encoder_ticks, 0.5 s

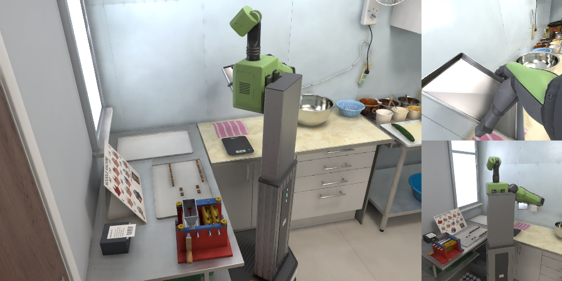R joints -19 66 141 -113 159, 374 -456 1205, 70 -31 -64, -39 -92 3, 96, tips 16 -25 117, 22 114 119, 4 112 122, -12 112 119. Torso joints 899. Base. Camera -635 1419 1973, 48 -73 -49, -84 -53 -3
1831,2801,3657,760,3863,96,16,-25,117,22,114,119,4,112,122,-12,112,119,899,0,0,2048

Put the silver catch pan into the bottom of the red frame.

1837,2796,3656,758,3856,96,11,-16,120,21,93,125,5,100,124,-11,102,122,899,0,0,1968
